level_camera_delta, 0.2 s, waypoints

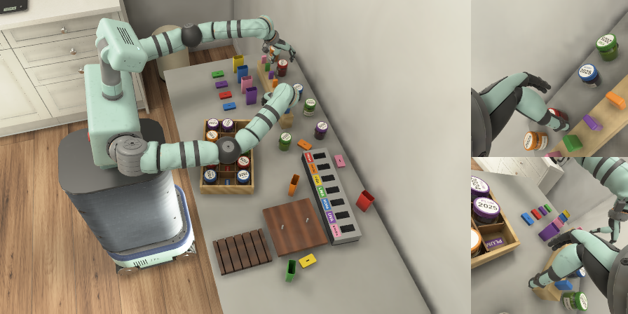R 132 1177 1031, 0 100 0, -34 0 94, 72, tips 13 -3 105, 17 81 106, 3 81 106. L 205 1160 1302, 0 100 0, -98 0 -18, 72, tips 13 3 104, 17 -82 106, 4 -82 105. Base. Camera 2158, 0 82 57, 100 0 0

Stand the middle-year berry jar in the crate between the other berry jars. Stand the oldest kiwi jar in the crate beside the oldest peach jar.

R499499502500500500499t500500500i500500500m500500500 L499500502500500500501t500501500i500500500m500499500 B523453499
